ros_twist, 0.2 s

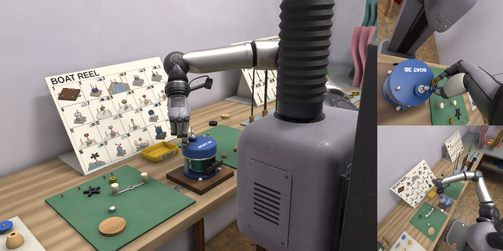R 399 -92 110, 0 0 -100, -71 70 0, 5, tips 12 27 104, 13 51 106, 5 37 53, -9 36 47. Base. Camera -158 409 429, 69 -64 -35, -69 -72 -5

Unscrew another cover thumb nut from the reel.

twist: {linear: {x: -0.004, y: 0.001, z: -0.001}, angular: {x: 0.03, y: 0.02, z: 1.93}}
gripper: {position: 0.000}
thumb: {thumb_x: 0.000, thumb_y: 0.000, thumb_z: 0.000}
index: {index_x: 0.000, index_y: 0.000, index_z: 0.000}
middle: {middle_x: 0.000, middle_y: 0.000, middle_z: 0.000}
ring: {ring_x: 0.000, ring_y: 0.000, ring_z: 0.000}
cmd_vel: {linear: {x: 0.000, y: 0.000}, angular: {z: 0.00}}
